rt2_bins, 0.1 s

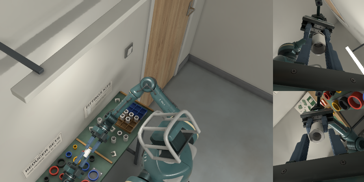R 442 104 214, 1 94 -33, -49 -29 -82, 42. L 445 150 200, -1 -94 33, 55 28 79, 29. Base. Camera -111 683 1764, 29 -55 -78, -83 -55 8

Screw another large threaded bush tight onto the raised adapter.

0 128 128 128 128 123 130 157 128 128 128 128 133 126 199 128 128 128
